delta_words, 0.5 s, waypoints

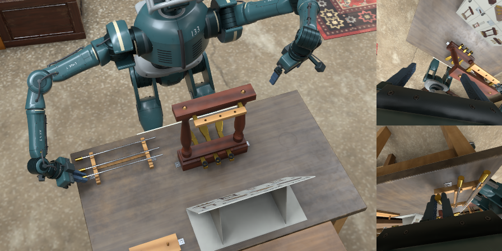R -448 1695 959, 60 77 19, -32 1 95, 13. L 303 1287 1131, -17 97 20, -77 -1 -63, 110. Base. Camera 1750, -2 82 58, 100 2 0

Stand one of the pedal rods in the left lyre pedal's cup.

R up 88 away 2 tipright 1 close 13 L right 3 up 1 away 1 cw 1 tipright 1 B500500500
